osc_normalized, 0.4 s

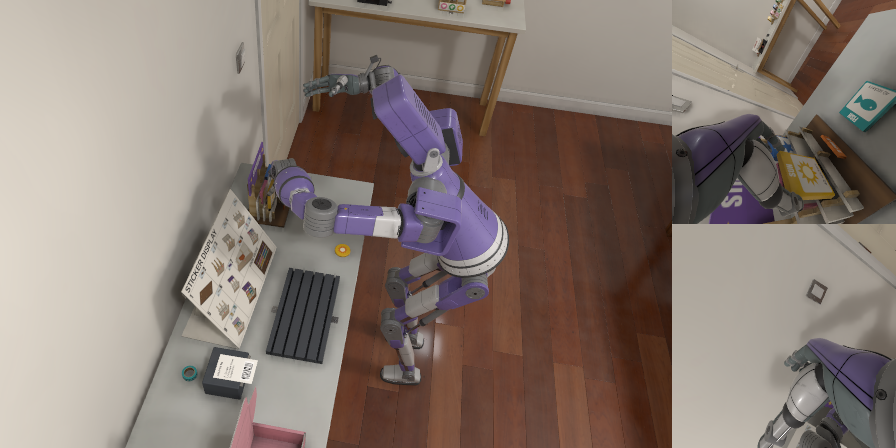R 458 -152 531, 58 81 6, 79 -54 -29, 96, tips 15 -12 123, 21 106 124, 4 106 125, -13 107 122. L 602 -75 148, 42 2 -91, 0 100 2, 45, tips 14 -5 124, 16 -85 126, 7 -45 63, -10 -42 56. Base. Camera 206 1378 1675, 7 -65 -76, -99 -16 5

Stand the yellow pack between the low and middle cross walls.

[0.000, 0.000, 0.000, 0.000, 0.000, 0.000, -1.00, 0.000, 0.000, 0.000, 0.000, 0.000, 0.000, 0.000, 0.000, 0.000, 0.000, 0.000, 0.000, 0.065, 0.000, -0.050, -0.014, 0.002, 0.014, 0.38, 0.000, 0.000, 0.000, 0.000, 0.000, 0.000, 0.000, 0.000, 0.000, 0.000, 0.000, 0.000, 0.000, 0.000, 0.000]
